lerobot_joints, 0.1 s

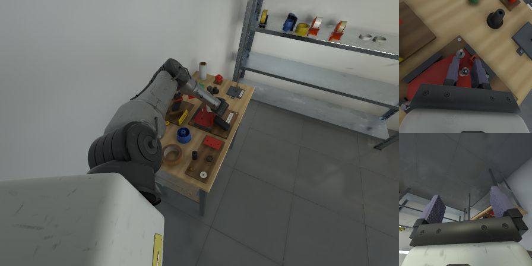R joints 102 34 -94 86 -80 87 -47, 596 -165 423, 7 10 -99, -98 -16 -8, 94. L joints 29 78 -76 72 33 -63 -49, 288 794 69, -14 77 -63, 98 18 0, 27. Torso joints 499. Base. Head 86 54. Camera 165 73 788, 4 58 -81, 100 -7 0
{"right_j1.pos": 101.5, "right_j2.pos": 34.1, "right_j3.pos": -93.6, "right_j4.pos": 86.3, "right_j5.pos": -80.3, "right_j6.pos": 86.8, "right_j7.pos": -47.4, "right_grip.pos": 100, "left_j1.pos": 28.7, "left_j2.pos": 78.0, "left_j3.pos": -76.0, "left_j4.pos": 71.9, "left_j5.pos": 33.1, "left_j6.pos": -62.8, "left_j7.pos": -49.3, "left_grip.pos": 28, "t1.pos": 498.5, "forward.pos": 0.0, "left.pos": 0.0, "turn_left.pos": 0.0, "pan.pos": 85.9, "tilt.pos": 54.4}

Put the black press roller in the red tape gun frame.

{"right_j1.pos": 101.5, "right_j2.pos": 34.2, "right_j3.pos": -93.6, "right_j4.pos": 86.4, "right_j5.pos": -80.4, "right_j6.pos": 86.8, "right_j7.pos": -47.3, "right_grip.pos": 100, "left_j1.pos": 28.6, "left_j2.pos": 79.9, "left_j3.pos": -76.0, "left_j4.pos": 75.9, "left_j5.pos": 32.8, "left_j6.pos": -62.9, "left_j7.pos": -49.4, "left_grip.pos": 28, "t1.pos": 498.6, "forward.pos": 0.0, "left.pos": 0.0, "turn_left.pos": 0.0, "pan.pos": 85.9, "tilt.pos": 54.4}
